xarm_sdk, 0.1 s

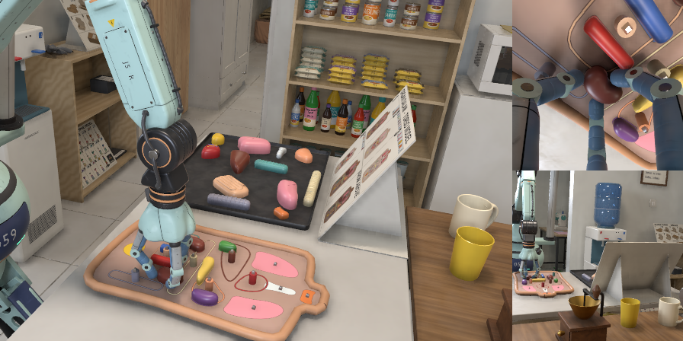R 396 -17 28, 0 0 -100, 98 21 0, 32, tips 0 -25 146, 21 12 146, -21 10 146. Base. Camera 679 -676 582, -18 88 -43, 97 24 8
arm.set_servo_cartesian([396.1, -17.3, 27.7, -179.8, -0.3, 102.1])
arm.set_gripper_position(194)
arm.move_thumb(0.0, -24.6, 146.4)
arm.move_index(21.5, 11.6, 146.0)
arm.move_middle(-21.2, 10.5, 146.3)
base.move(0.0, 0.0, 0.0)

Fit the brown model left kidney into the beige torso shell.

arm.set_servo_cartesian([395.6, -16.5, 26.5, -179.6, -0.2, 102.3])
arm.set_gripper_position(213)
arm.move_thumb(0.0, -25.0, 146.2)
arm.move_index(23.3, 12.8, 146.6)
arm.move_middle(-21.5, 11.3, 146.3)
base.move(0.0, 0.1, 0.0)
